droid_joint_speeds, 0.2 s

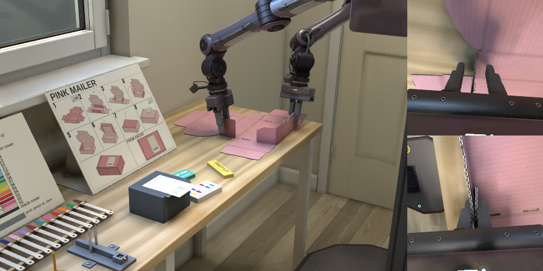R joints 45 40 -87 97 -53 -26 42, 353 -87 38, -1 25 -97, 100 0 -1, 8. L joints 64 -7 -107 12 -72 12 117, 526 102 35, -21 -2 -98, 6 -100 1, 36. Torso joints 804. Base. Camera -362 1713 713, 48 -80 -36, -85 -52 1

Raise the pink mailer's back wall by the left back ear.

[0.00, 0.00, 0.00, 0.00, -0.01, 0.00, 0.01, 1.00, 0.01, 0.01, 0.00, 0.01, 0.00, 0.00, 0.00, 1.00, -0.003, 0.000, 0.000, 0.00]
